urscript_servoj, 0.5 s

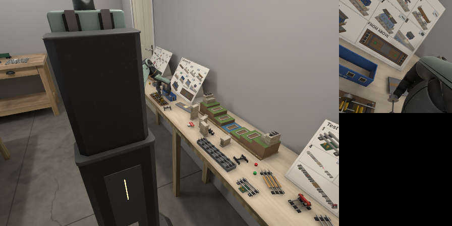R joints 36 42 72 -38 -102 57, 550 -484 97, -9 3 -100, -29 -96 0, 24, tips 19 26 149, 20 85 150, 8 54 76, -13 51 68. Torso joints 634. Base. Camera -677 52 692, 79 -37 -50, -43 -90 -1
servoj([0.6242, 0.7341, 1.2578, -0.6581, -1.7880, 0.9989])
rq_move(201)
set_thumb([0.019, 0.026, 0.149])
set_index([0.020, 0.085, 0.150])
set_middle([0.008, 0.054, 0.076])
set_ring([-0.013, 0.051, 0.068])
set_torso([0.634])
set_base([0.000, 0.000, 0.0000])

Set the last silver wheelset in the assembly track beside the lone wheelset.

servoj([0.5804, 0.8271, 0.9610, -0.6534, -1.6742, 1.2142])
rq_move(234)
set_thumb([0.020, 0.034, 0.148])
set_index([0.021, 0.077, 0.149])
set_middle([0.008, 0.054, 0.077])
set_base([0.000, 0.000, -0.0006])
